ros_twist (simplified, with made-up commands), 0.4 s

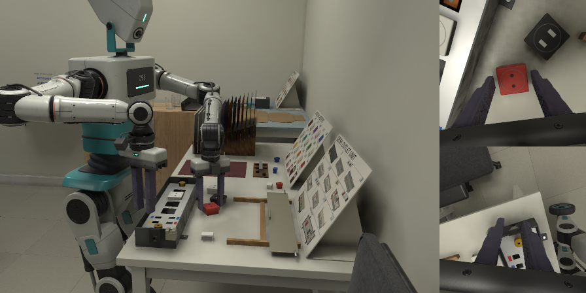R 362 -422 150, 1 0 -100, -96 28 0, 30. L 443 -97 32, 0 0 -100, 73 68 0, 63. Base. Camera 822 -1288 579, -27 93 -26, 96 28 1

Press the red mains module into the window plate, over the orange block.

right_twist: {linear: {x: 0.000, y: 0.000, z: 0.000}, angular: {x: 0.00, y: 0.00, z: 0.00}}
right_gripper: {position: 0.030}
left_twist: {linear: {x: 0.000, y: 0.001, z: -0.006}, angular: {x: 0.00, y: 0.00, z: 0.00}}
left_gripper: {position: 0.063}
cmd_vel: {linear: {x: 0.000, y: 0.000}, angular: {z: 0.000}}
